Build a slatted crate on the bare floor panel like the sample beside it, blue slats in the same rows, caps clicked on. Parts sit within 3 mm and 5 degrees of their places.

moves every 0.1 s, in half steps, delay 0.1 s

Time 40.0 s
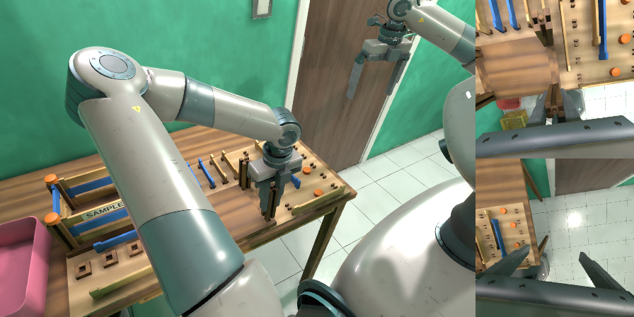C543 R609615454500600500598500521128e677580414 L525654369500600500588500547029e454550339

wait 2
L500500497
L502504496
L502508496
L500512497
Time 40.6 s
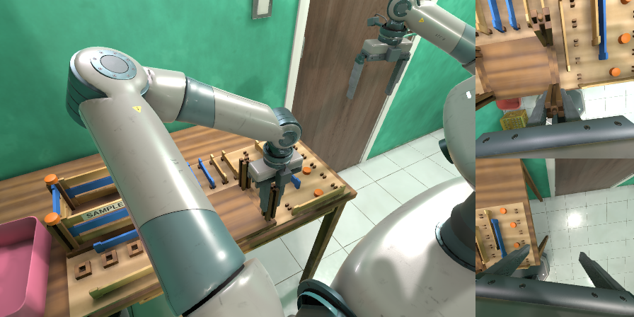C543 R609615454500600500598500521128e677580414 L525655369500600500588500547029e454551339

L500514497
L500514497
L500514497
L500514497
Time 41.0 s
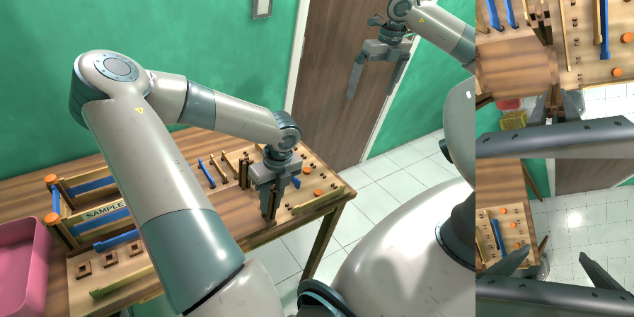C543 R609615454500600500598500521128e677580414 L525657369500600500588500547029e455552340

L500514497
hold
hold
hold
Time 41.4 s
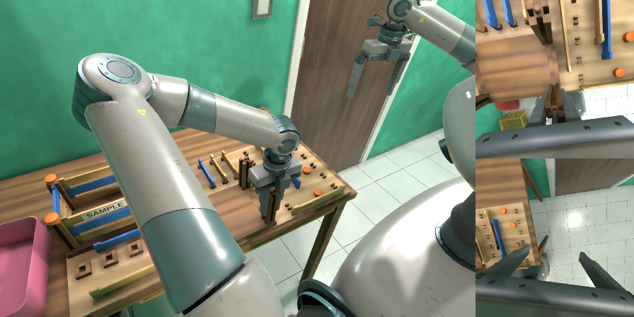C543 R609615454500600500598500521128e677580414 L525659369500600500588500547029e455553341

L500500497500500500513
hold
hold
L500496497
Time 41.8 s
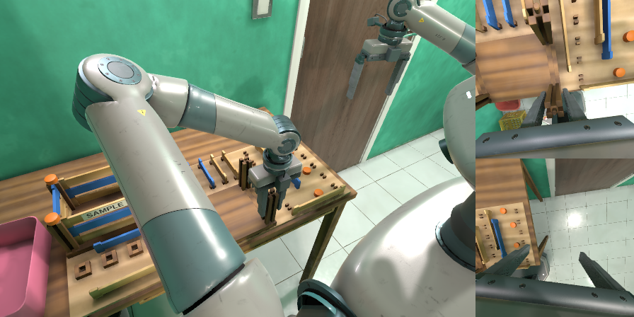C543 R609615454500600500598500521128e677580414 L525659369500600500588500547042e455554341

L500492497
L500472497
L499448499
L499416499
L499388496e497436459
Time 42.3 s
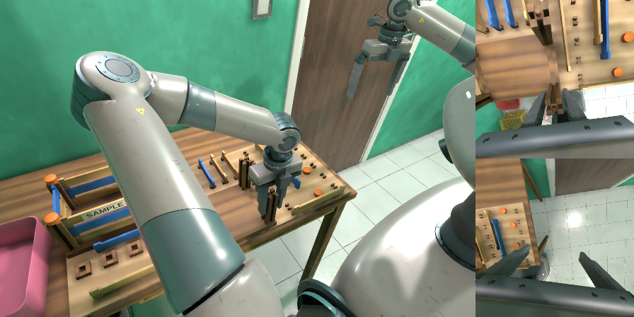C543 R609615454500600500598500521128e677580414 L525656369500600500588500547042e455552340

L496374501e495432453
L490372510e495438453
L475396529e489462464
L454428551e484488477
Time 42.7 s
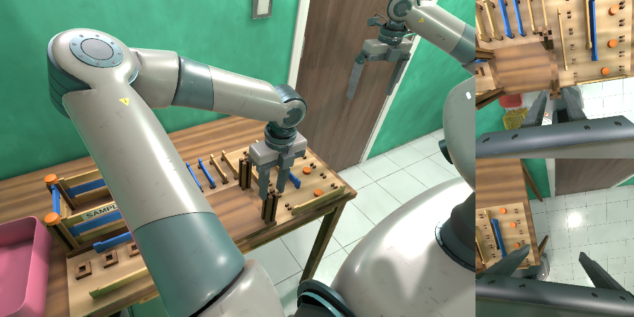C543 R609615453500600500598500521128e677580414 L525639369500600500588500547042e454542333

L435466574e479516492
L420494593500498500479e477536505
L410510605e480550516
L407518611e485552522
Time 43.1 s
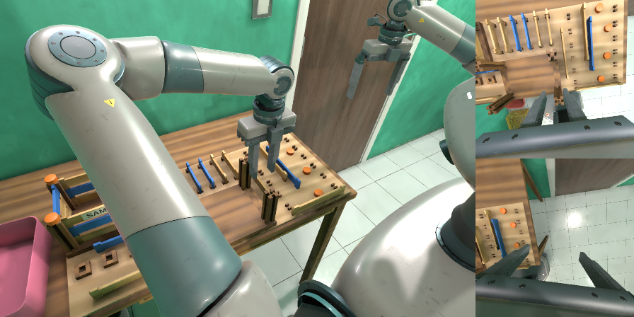C543 R609615454500600500598500521128e677580414 L517630380500600500588500547041e451542330

L407528611e490556528
L408536607e497558532
L413554600e501564537
L420574590e504572540
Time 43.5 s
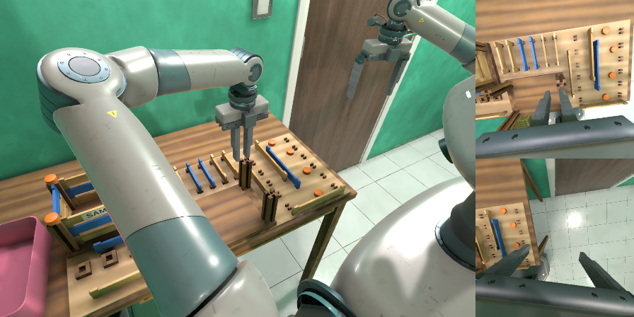C543 R609615454500600500598500521128e677580414 L503634397500600499588500548021e449550334

L427592584e507580543
L435604577e510584543
L444604566
L454594553
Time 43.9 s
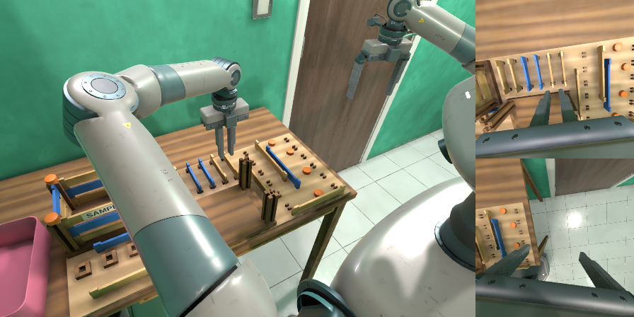C543 R609615454500600500598500521128e677580414 L492647412500600499588500548021e449561340

L467572538
L479546525
L490524512
hold
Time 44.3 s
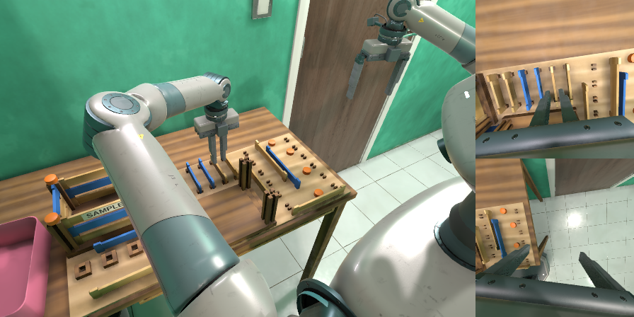C543 R609615454500600500598500521128e677580414 L486659419500600499588500548021e451571344

hold
hold
hold
L500508497
L499520499
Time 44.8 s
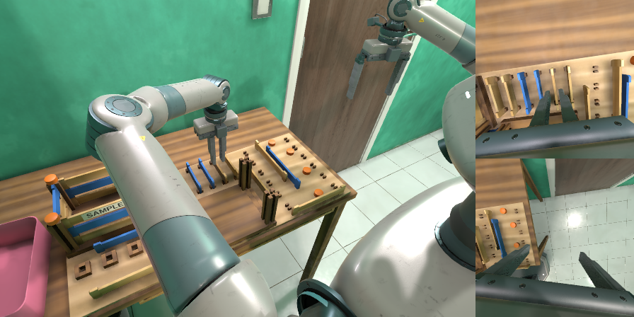C543 R609615454500600500598500521128e677580414 L485661420500600500588500548021e451572344

L499542499
L500558500
L500558500e507540513
L500548497e507528510
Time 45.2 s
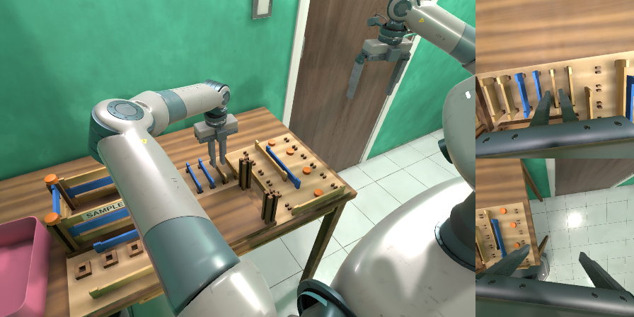C543 R609615454500600500598500521128e677580414 L485666420500600500588500548021e451575345

L500528497
L500516497
L500506497
hold
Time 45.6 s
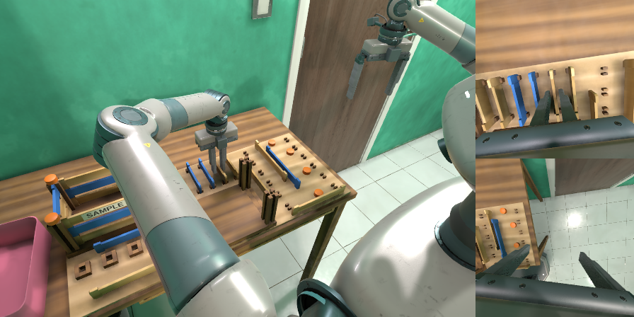C543 R609615454500600500598500521128e677580414 L485672420500600500588500548021e451579346

hold
L500498497500500500478
hold
hold
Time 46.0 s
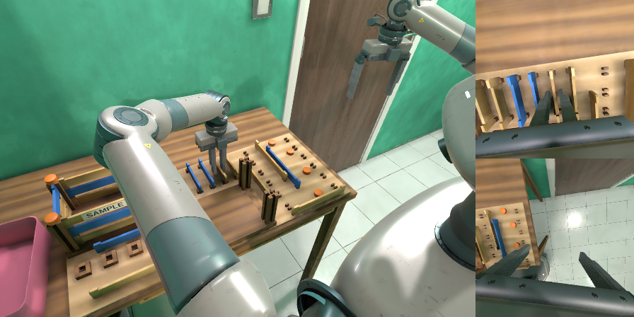C543 R609615454500600500598500521128e677580414 L485673421500600500588500548014e451579346

hold
L500496497
L500492497
L500476497
L500452497
L500422497
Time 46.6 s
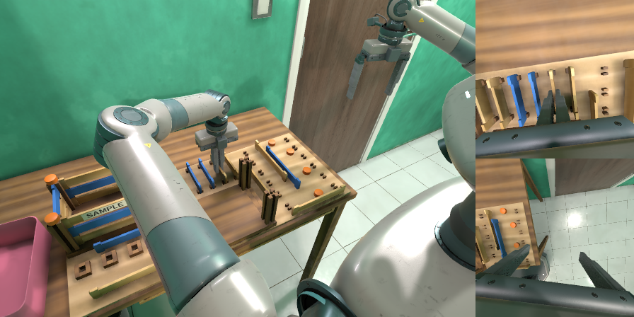C543 R609615454500600500598500521128e677580414 L485672421500600500588500548006e451578346

L502394496e502444487
L503372492e505428485
L512364483
L524366470
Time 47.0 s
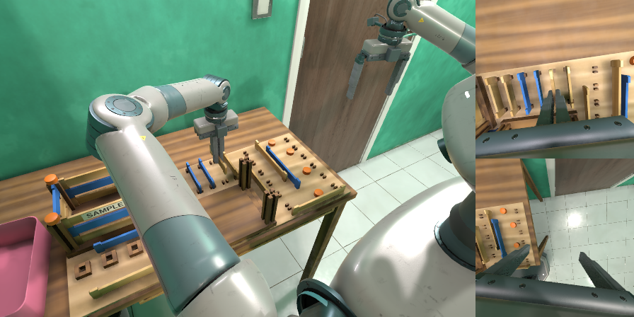C543 R609615454500600500598500521128e677580414 L485658420500600500588500548006e451570344

L541376453
L556396434e498428469
L573420416e498430466
L584444403
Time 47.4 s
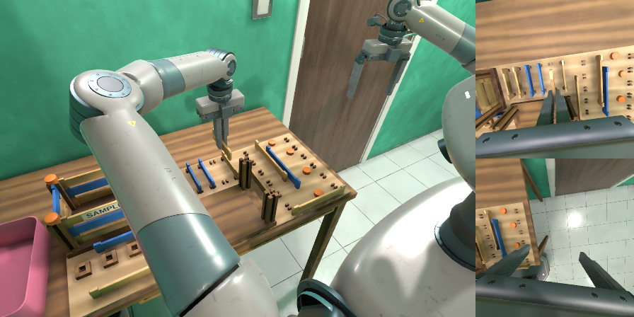C543 R609615454500600500598500521128e677580414 L490639415499600500588500548006e451558340

L593466395
L596482392
L595494393e508464485
L583502404e510470490
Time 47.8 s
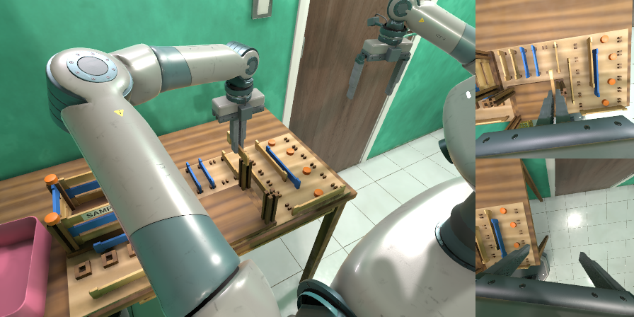C543 R609615454500600500598500521128e677580414 L504632400499600501588500548006e450549335

L568510421
L548514442
L528516466
hold
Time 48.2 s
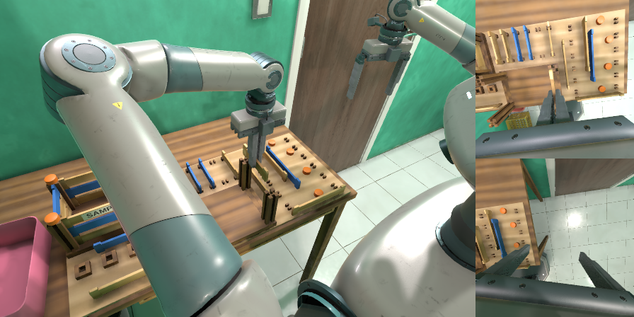C543 R610615453500600500598500521128e677580414 L515633386499600500588501548006e452544333

L506506492
hold
hold
hold
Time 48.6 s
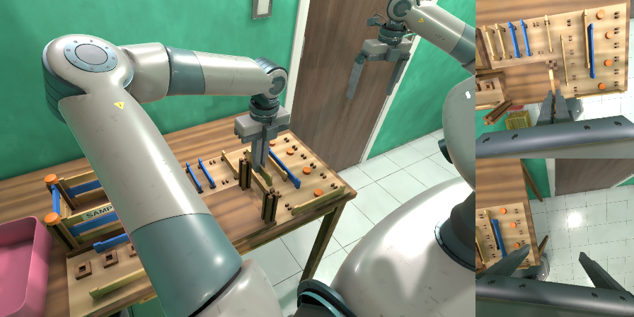C543 R609615454500600500598500521128e677580414 L517634385500600500588500548006e452545334

hold
L499502499
L499506499
L499512499
L500518497
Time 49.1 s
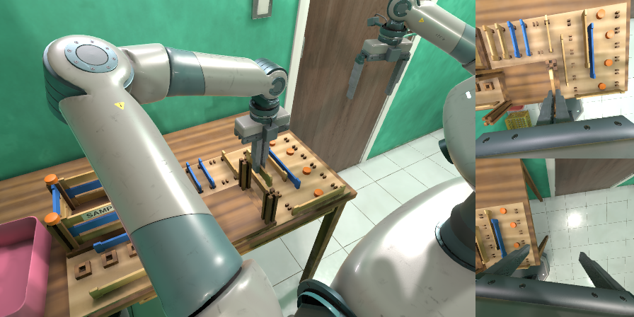C543 R609615454500600500598500521128e677580414 L517635385500600500588500548006e452545334

L500522497
L500526497
L500532497
L499544496
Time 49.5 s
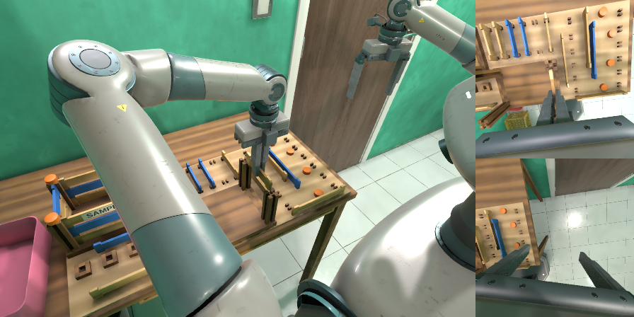C543 R609615454500600500598500521128e677580414 L517639385500600500588500548006e452547335

L497570497e498538521
L497598497e499554528
L500618497e502566534
L500624497e503572535
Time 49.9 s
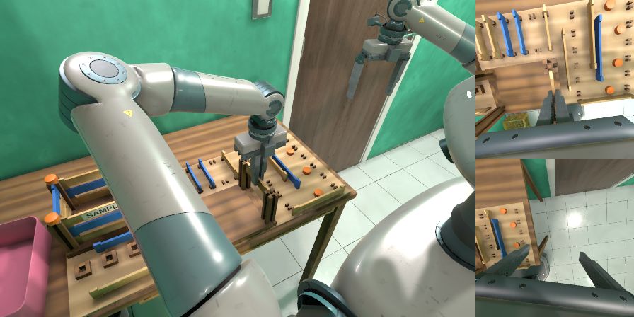C543 R609615454500600500598500521128e677580414 L516650385500600500588500548006e452552337

L500606497
L500578497
L500546497
hold
